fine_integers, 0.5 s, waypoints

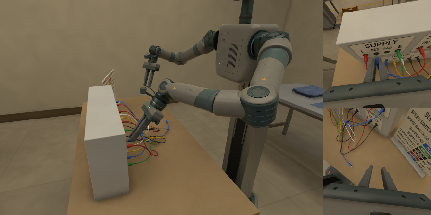R 493 -420 244, 30 18 -94, 50 -87 -1, 34. L 719 210 208, 61 -1 -79, 0 -100 1, 11. Base. Camera 826 902 646, -30 -87 -40, -95 32 1
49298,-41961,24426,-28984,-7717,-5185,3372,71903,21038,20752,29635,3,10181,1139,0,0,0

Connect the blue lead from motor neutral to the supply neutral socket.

49305,-41960,24424,-28981,-7715,-5183,3372,73101,21050,20765,29627,3,10196,0,1,-1,0
